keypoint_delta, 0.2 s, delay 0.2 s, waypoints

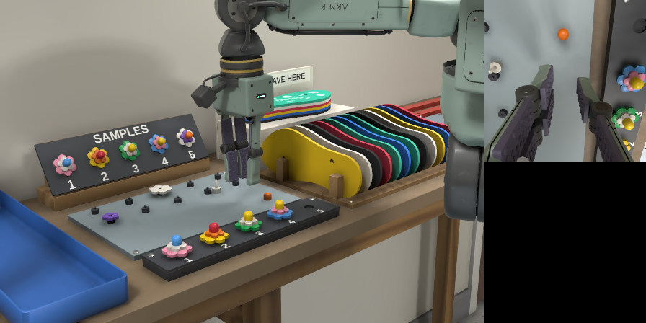R -4 297 928, 1 100 0, 63 0 -77, 24. Base. Camera 357, -1 29 96, 100 3 0

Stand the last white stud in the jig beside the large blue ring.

R470504542510499508486500494 B500500500
